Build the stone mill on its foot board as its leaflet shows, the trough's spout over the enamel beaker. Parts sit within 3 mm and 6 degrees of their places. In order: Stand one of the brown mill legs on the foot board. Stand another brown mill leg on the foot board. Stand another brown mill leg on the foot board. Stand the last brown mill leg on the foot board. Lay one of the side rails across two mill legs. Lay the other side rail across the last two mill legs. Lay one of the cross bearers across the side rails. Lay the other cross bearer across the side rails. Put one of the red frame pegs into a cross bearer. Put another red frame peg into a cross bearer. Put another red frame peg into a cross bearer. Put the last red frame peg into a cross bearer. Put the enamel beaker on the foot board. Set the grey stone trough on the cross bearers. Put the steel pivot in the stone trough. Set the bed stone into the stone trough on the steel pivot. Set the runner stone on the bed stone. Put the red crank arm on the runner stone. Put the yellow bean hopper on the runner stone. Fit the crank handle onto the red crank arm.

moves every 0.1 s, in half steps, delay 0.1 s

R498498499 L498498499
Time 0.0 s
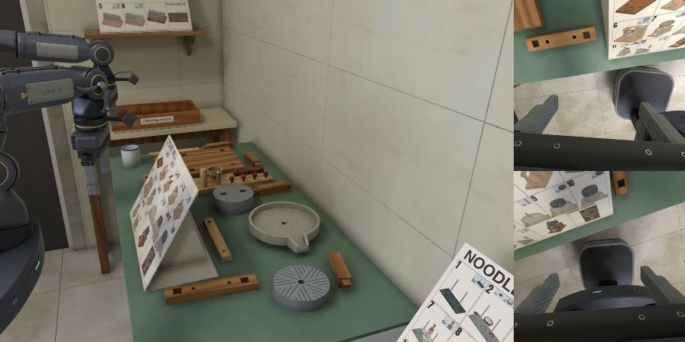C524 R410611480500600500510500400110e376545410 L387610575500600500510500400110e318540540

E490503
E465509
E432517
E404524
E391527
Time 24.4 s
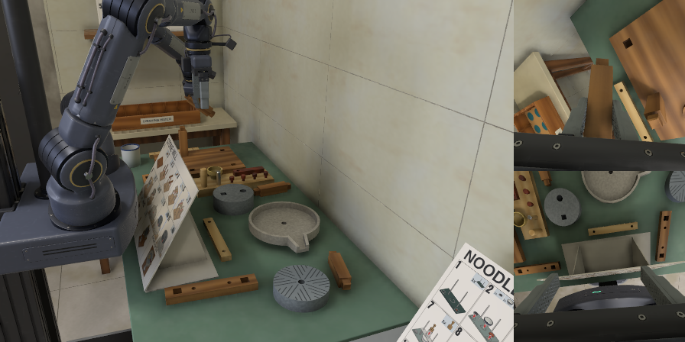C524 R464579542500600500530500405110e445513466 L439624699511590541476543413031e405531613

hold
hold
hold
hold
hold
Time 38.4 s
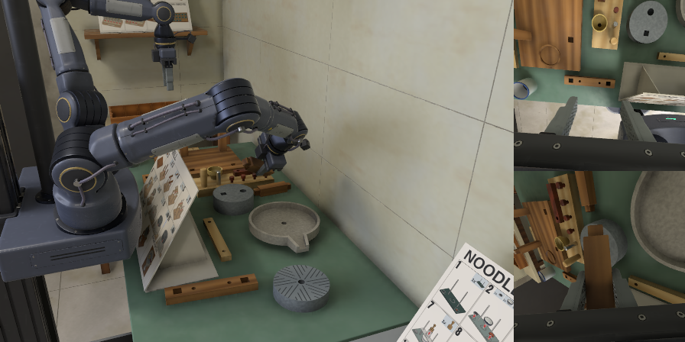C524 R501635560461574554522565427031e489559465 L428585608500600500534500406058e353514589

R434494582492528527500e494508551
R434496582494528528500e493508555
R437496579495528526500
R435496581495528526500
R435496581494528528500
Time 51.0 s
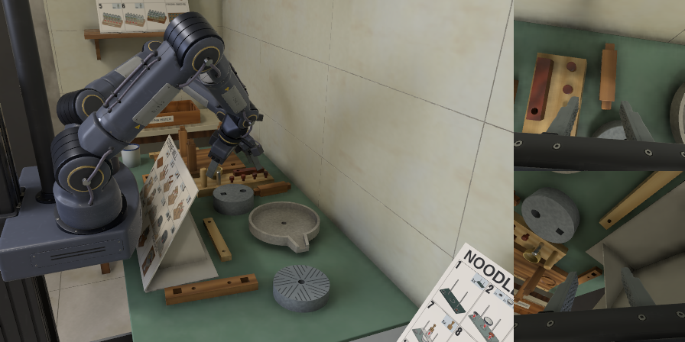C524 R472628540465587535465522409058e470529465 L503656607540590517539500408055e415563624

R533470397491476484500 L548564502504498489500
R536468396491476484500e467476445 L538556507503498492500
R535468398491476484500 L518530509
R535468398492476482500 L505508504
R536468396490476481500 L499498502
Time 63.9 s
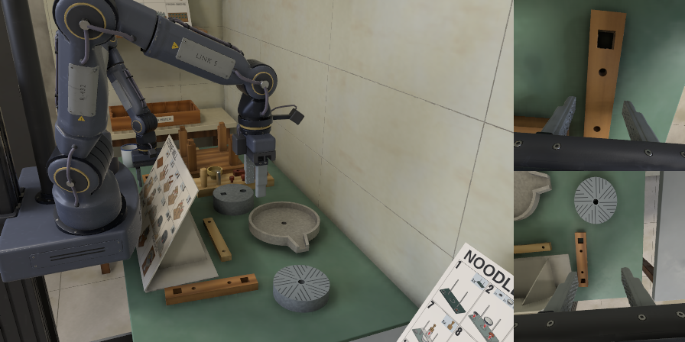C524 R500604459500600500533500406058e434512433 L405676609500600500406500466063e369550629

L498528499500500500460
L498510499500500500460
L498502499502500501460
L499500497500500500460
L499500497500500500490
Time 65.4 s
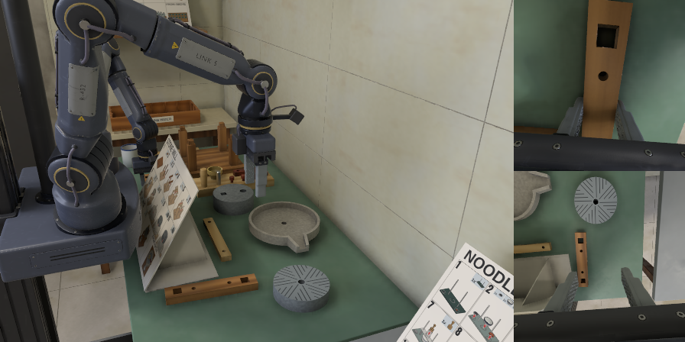C524 R500604459500600500533500406058e434512433 L405679610500600500406500466039e369555632

L507410515500472500500e486410444
L511410523500464500500e485416437
R498500499 L512414526500462500500e481428436
L514416531500464500500
L517418540498464499500
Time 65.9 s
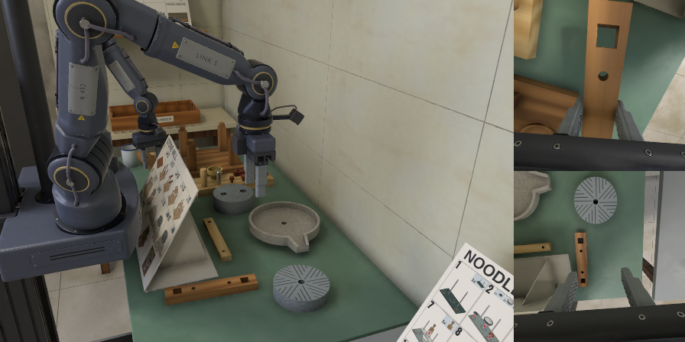C524 R500604459500600500533500406058e434512433 L408656614500600501417500444039e365531616

L524432551498462499500
L529444561500462500500
L532458571500464500500
L535468579500464500500
L537480579500462500500
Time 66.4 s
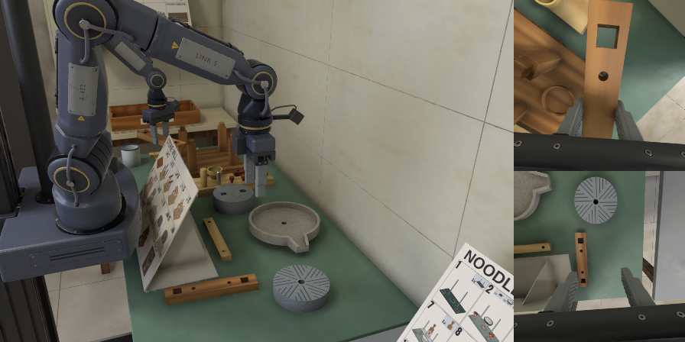C524 R500604459500600500533500406058e434512433 L415639630500600500441500419039e364524609

L538484582503462499500
L538490584503462499500
L537494581500464500500e523544542
L538496582500464500500e527548544
L538496582502464501500e533548539
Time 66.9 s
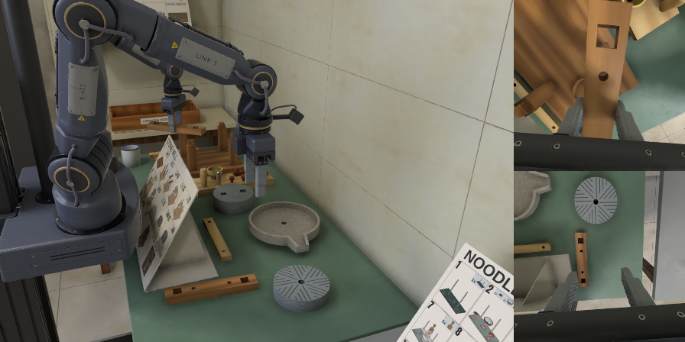C524 R500604459500600500533500406058e434512433 L425636652500600500472499404039e369533619

L537494581502464501500
L538494582501462498500
L540494583501462498500
L538494584502464501500
L538494582502464501500
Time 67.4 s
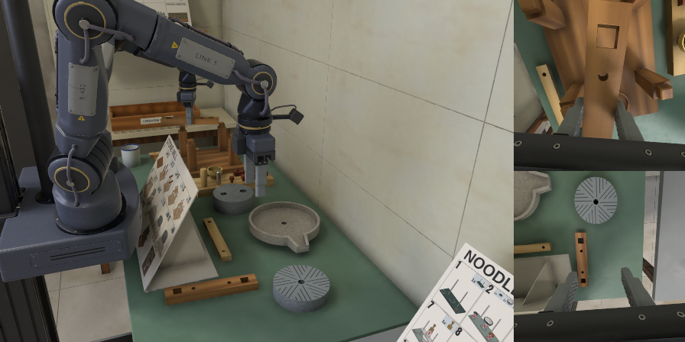C524 R500604459500600500533500406058e434512433 L436635674500600499506499400039e380547628

L536498577503466499500
L525516556503474499500
L514532533503484499500
L505524515502492501500
hold
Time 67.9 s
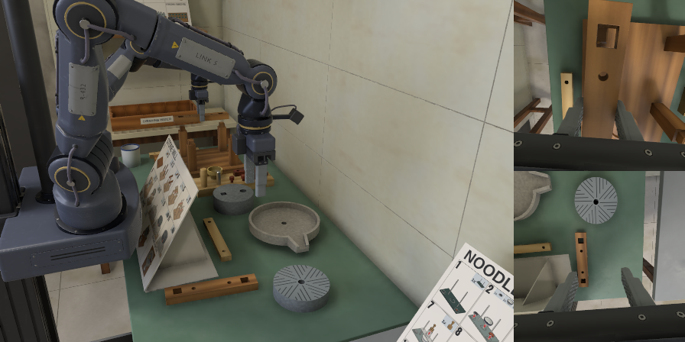C524 R500604459500600500533500406058e434512433 L444638691500600499532499405039e394563633

L499496497
hold
L499498497
L499504497501500498500
L499512497
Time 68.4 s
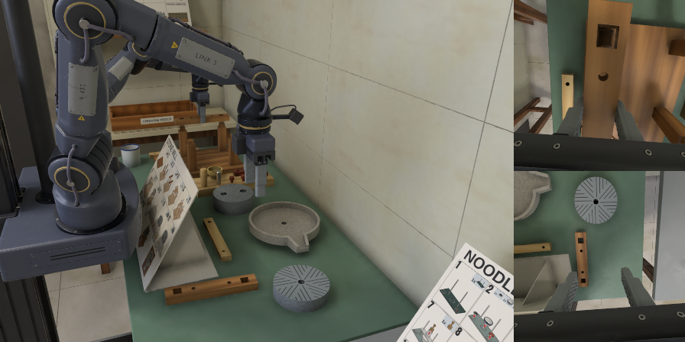C524 R500604459500600500533500406058e434512433 L444640691499600500533500406039e395564633

L498516499
L498516499
L498516499
L499516497
L499516497
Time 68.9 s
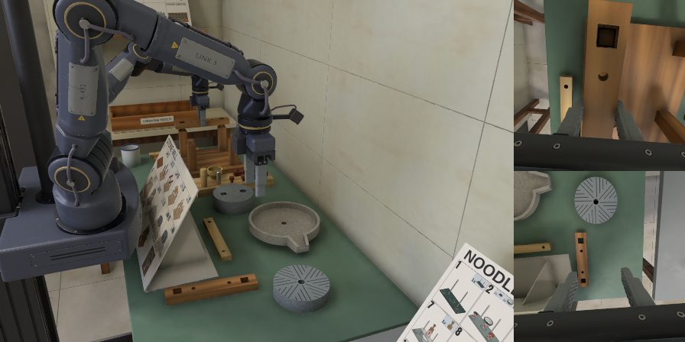C524 R500604459500600500533500406058e434512433 L444644692500600500533500406039e395566634

L499514497
L499508497
hold
hold
L498498499
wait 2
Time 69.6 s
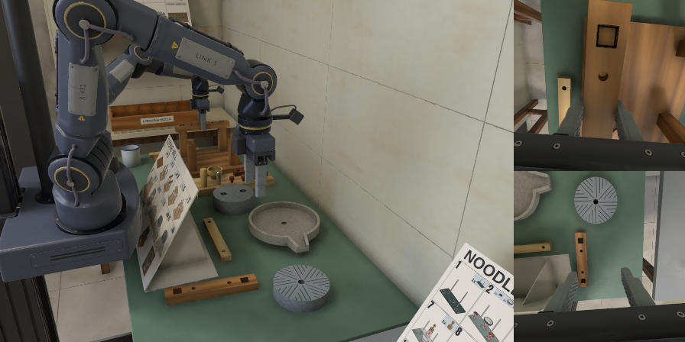C524 R500604459500600500533500406058e434512433 L444647692500600500533500406039e395567634

hold
hold
hold
hold
hold
L499498497500500500517
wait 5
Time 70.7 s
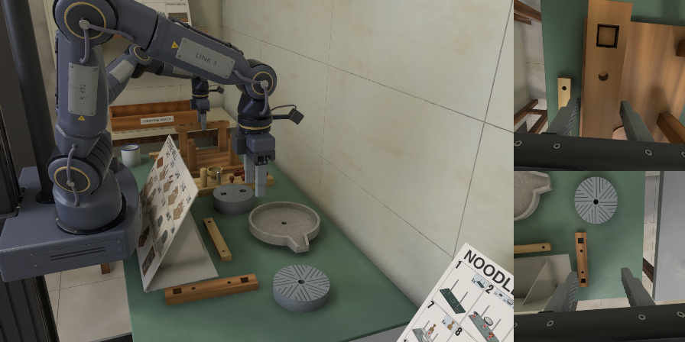C524 R500604459500600500533500406058e434512433 L444647691500600500533500406056e395567634

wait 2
R490530505497500508503 L498470499
R479564511496502516500 L498442495
R474586514495504519500 L494424481
R470596517494504521504 L488420462500500500503
R468596518493502521500 L482426444
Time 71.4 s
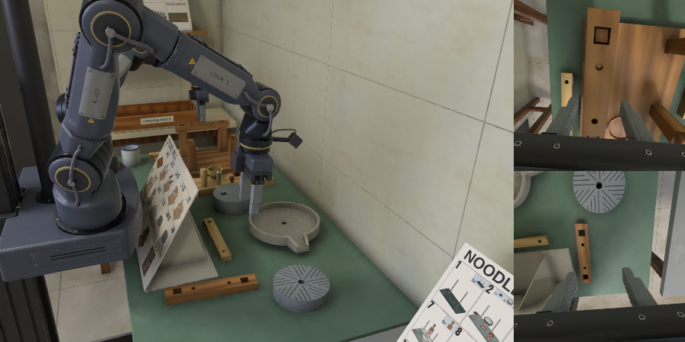C524 R496618462489599497532500405063e443514434 L444635689500600500533500406056e393561632

R467598520493504521500 L476434430
R468596518493504521500 L474442425
R470600519494504523500 L474442420
R470596519494504523500 L475444423
R470596519494504521500 L475444423e460438452
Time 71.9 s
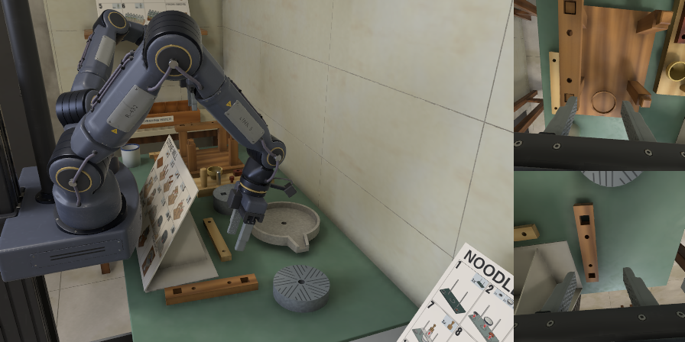C524 R488645467468594491528500404063e465527441 L438619671500600500533500406059e382539623

R470594519494504521500 L475446427e463444450
R471586515493504519500 L478450432e471452451
R470572506495502513500 L482458443
R471556498 L485466454500498500500
R482530496499500502500 L489480473
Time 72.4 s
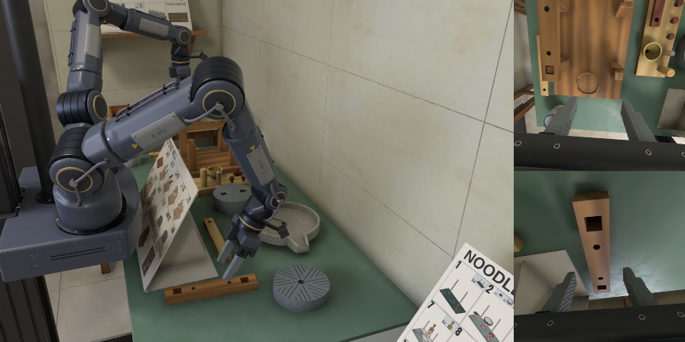C524 R480668471452587487526500403063e483547449 L432606653500600500533500406059e373524609

hold
hold
R500498500 L500498500
hold
hold
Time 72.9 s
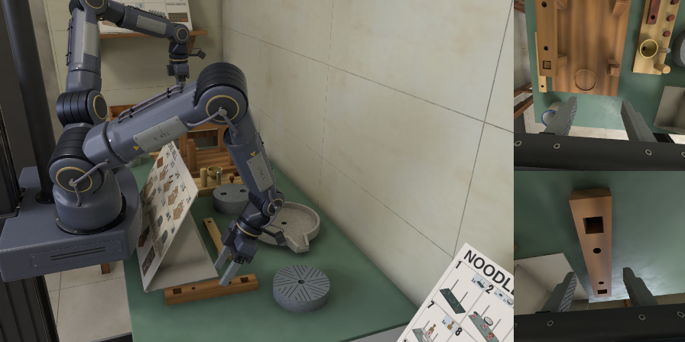C524 R479670471452587487526499403063e484550450 L431604651500600500534500406059e372521606

hold
R499500497
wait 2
R501498498
hold
R492508497
R481526495
R473540492
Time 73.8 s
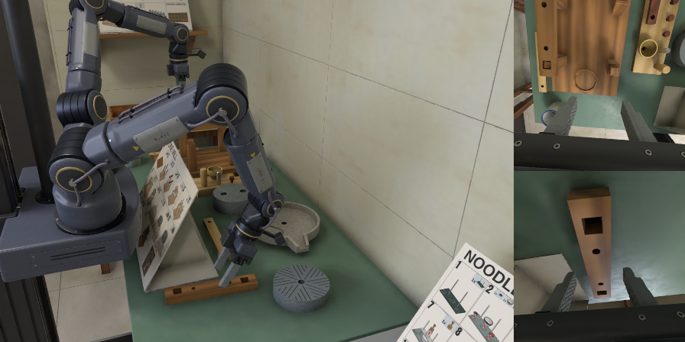C524 R478672470452587487526500403063e484550450 L431604651500600500534500406059e372521606

R471544492e515534495
R479534493502500501460e511528493
R489518496502500501460
R494506498500500500460
hold
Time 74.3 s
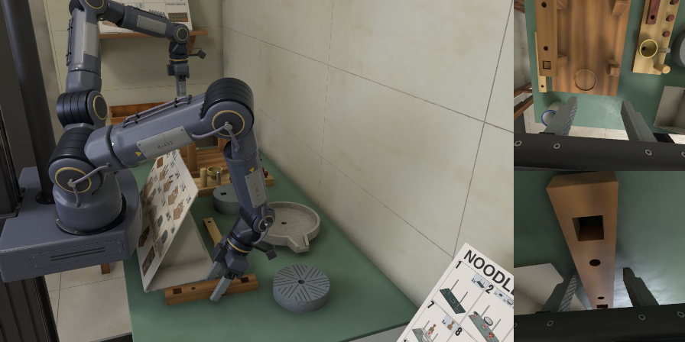C524 R473680469451586487526500403062e487557450 L431604651500600500534500406059e372521606

R498498499501500498460
R501498498501500498460
R501500498500500500490
R498500499500500500490
R498500499500500500490
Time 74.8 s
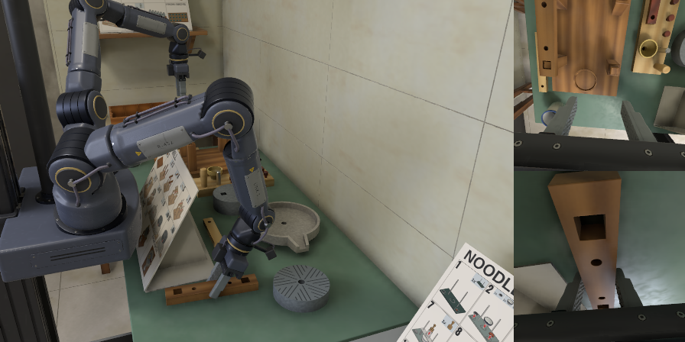C524 R473680469451586487526500403039e487557450 L431604651500600500534500406059e372521606

hold
hold
hold
R498466499
R499432502500494500500
R499424504500480500500
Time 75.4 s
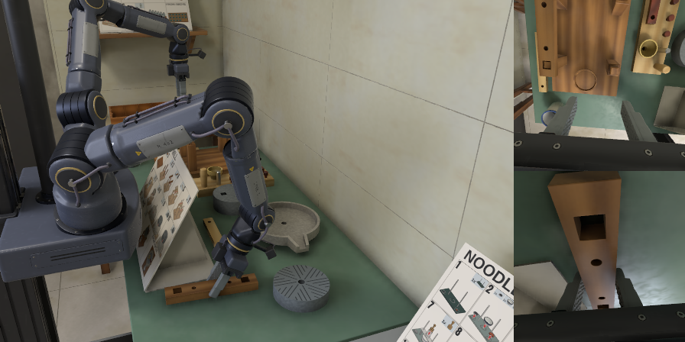C524 R473678469452586487526500403039e486555450 L431604651500600500534500406059e372521606

R499430508500468500500
R500434513500462500500
R499438515500462500500
R499442521500462500500
R500446530500462500500
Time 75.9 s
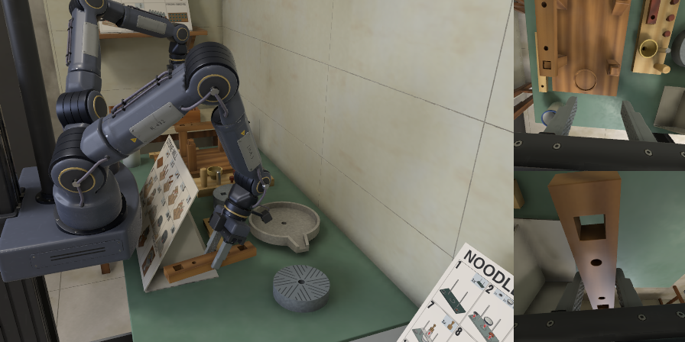C524 R473659472457587475551500414039e479540453 L431604651500600500534500406059e372521606

R501454539499462502500
R501460545500460500500
R501468551500460500500
R499472555500462500500e498498540
R499480555500462500500e502504541
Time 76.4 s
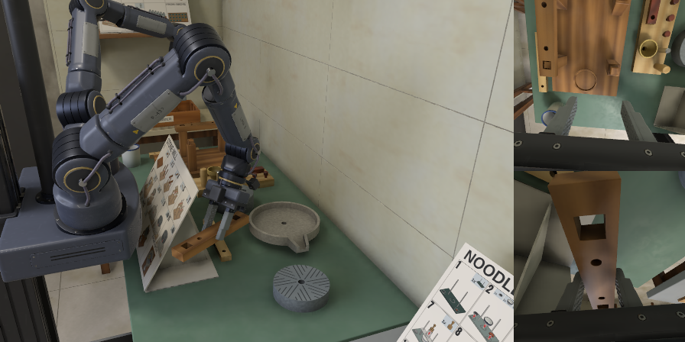C524 R474647483469587461579500438039e474534462 L431604651500600500534500406059e372521606

R500484558500462500500
R499486561500460500500
R501486562500462500500
R500488559500462500500
R500492559500462500500
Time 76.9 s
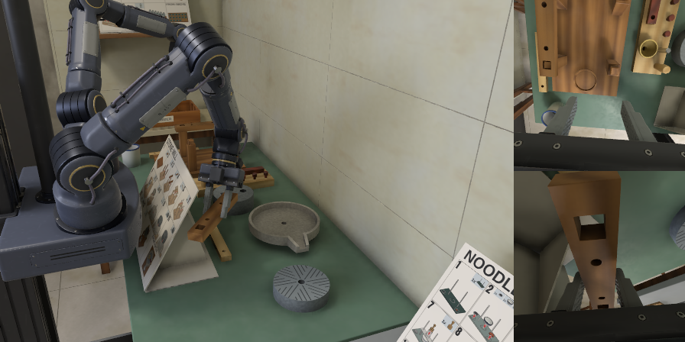C524 R474643499485586452595500470039e474535475 L431604651500600500534500406059e372521606

R501492562501460498500
R501492562501460498500
R501492562502462501500
R501490562502462501500
R501490562500462500500
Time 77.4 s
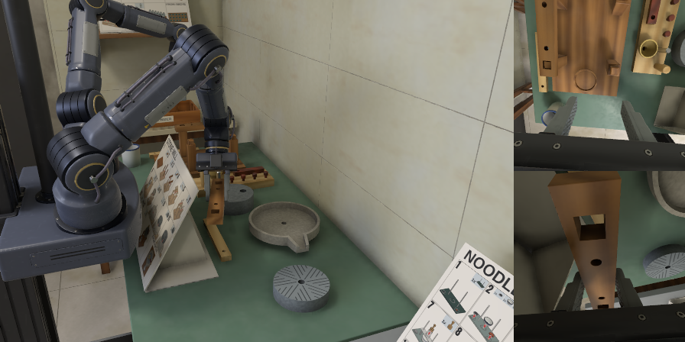C524 R475641517503586450600500506039e471537488 L431604651500600500534500406059e372521606

R501492562500462500500
R500492564500462500500
R500492564500460500500e489516536
R501490562501462498500
R500490564501462498500
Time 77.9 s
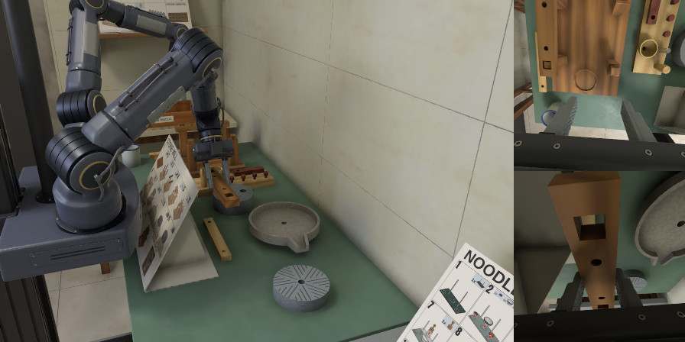C524 R475639534521586454591500541039e467540499 L431604651500600500534500406059e372521606

R500490566502460501500
R500492566502460501500
R500492564500462500500
R500490566501462498500
R500490566501462498500
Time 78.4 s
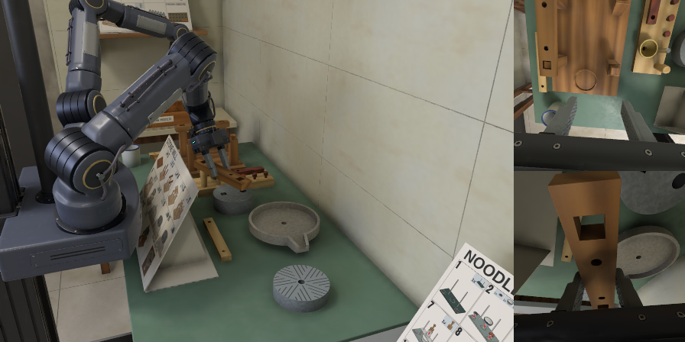C524 R476637552536586464570500571039e463543508 L431604651500600500534500406059e372521606

R498490565500462500500
R498492565502462501500
R498492565502462501500e491516520
R499490568501460498500e491518520
R497490567501460498500
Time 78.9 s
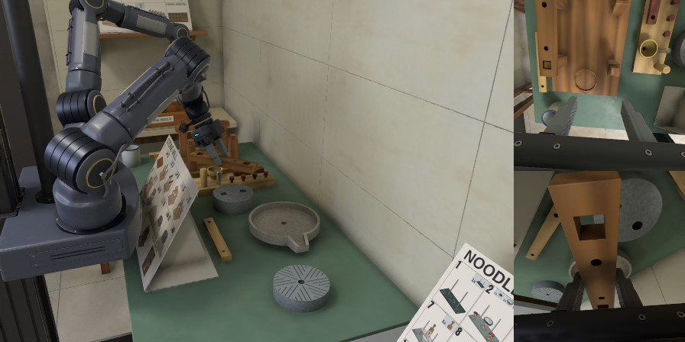C524 R476635571546587479541500591039e459547514 L431604651500600500534500406059e372521606

R497490567500460500500
R497490567500460500500
R496490569502460501500
R495490566502462501500
R497490567503462499500
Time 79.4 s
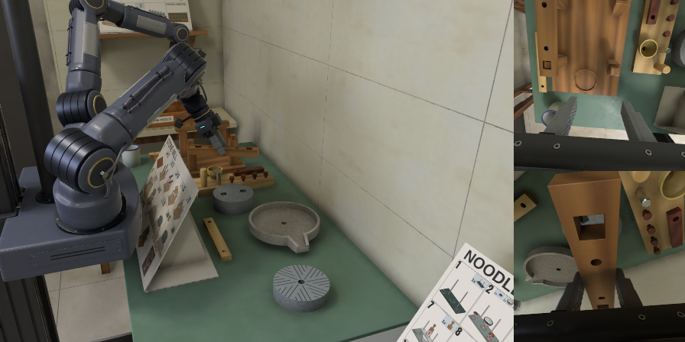C524 R475633590550587497505500600039e455551520 L431604651500600500534500406059e372521606

R495490566501462498500
R493490566500462500500
R493490559500464500500
R498494535503478499500
R498496510
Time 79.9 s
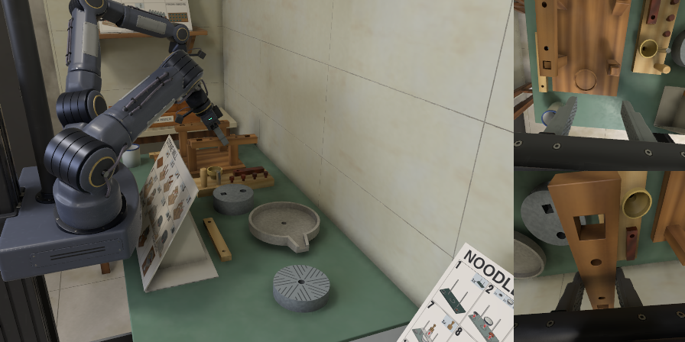C524 R474631608548587514471501596039e453556525 L431604651500600500534500406059e372521606

hold
R499496496500500500500
R499498497
hold
B500501500
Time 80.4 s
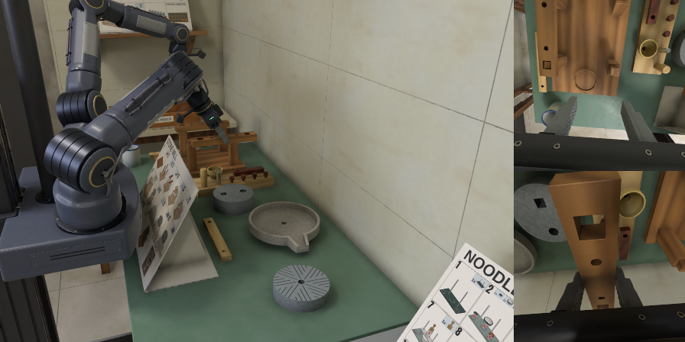C524 R475631609548586517467500594039e453556525 L431604651500600500534500406059e372521606

B500508500
B500521500
B500535500
B500548501
B500555501
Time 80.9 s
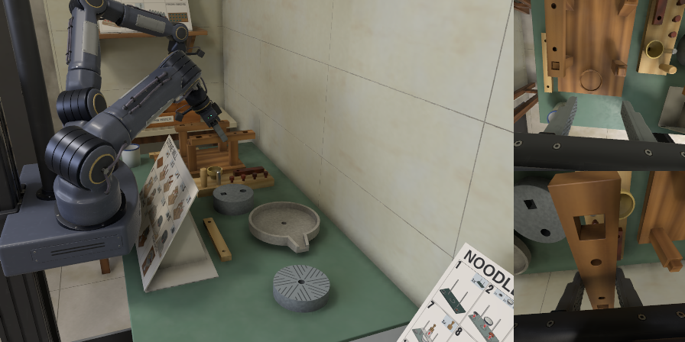C524 R472631616548586517467500595039e450557533 L429604658500600501534501406059e369521613

B501557501
B501554501
B500548501
B500538500
B500524500
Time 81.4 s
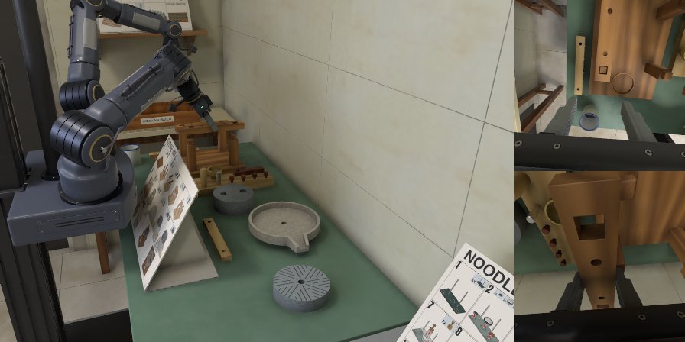C524 R462631645548586516467500594039e440556560 L418605687500600500534500406059e359521640

hold
hold
hold
hold
hold
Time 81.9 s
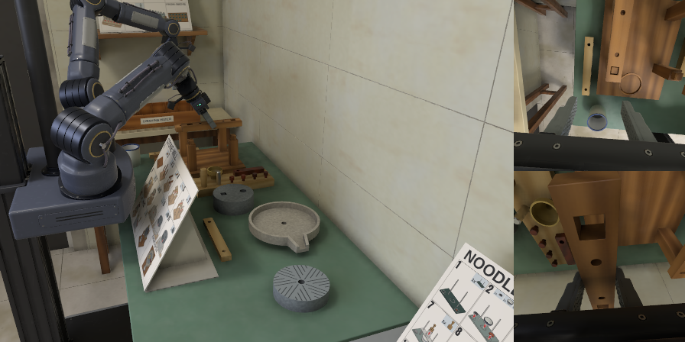C524 R460630649548586517467500594039e439556565 L417604691500600501534501406059e357521646

hold
hold
hold
hold
hold
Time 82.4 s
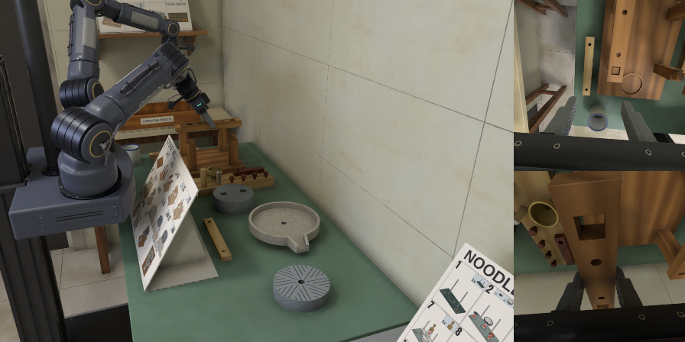C524 R460631650548586517467500594039e438556566 L416604692500600500534500406059e357521646

R499512502
R501528504
R501534504
R501530503
R500516500
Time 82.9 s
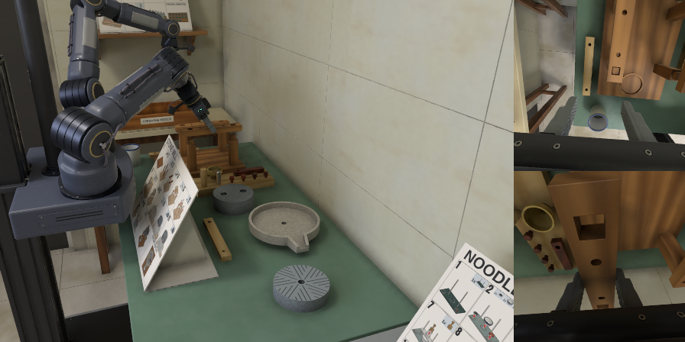C524 R460637652548586517467500594039e438560567 L416604692500600500534500406059e357521646

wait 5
R499496497
hold
hold
hold
R497504497
R496512499500498500500
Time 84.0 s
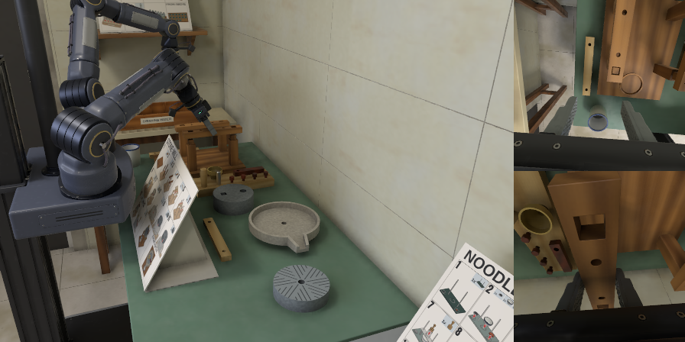C524 R460638652548586517467500594039e438561568 L416604692500600500534500406059e357521646

R498516499
R499516497
R499516496
R499518496
R499516497
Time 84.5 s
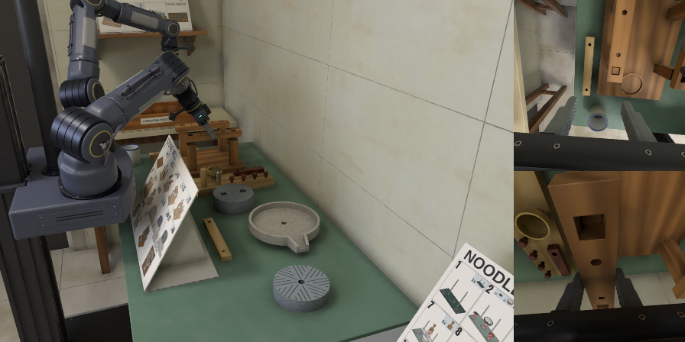C524 R460643652547586517466500594039e438563569 L416604692500600500534500406059e357521646

R499514497
R499508497
hold
hold
hold
R499498497
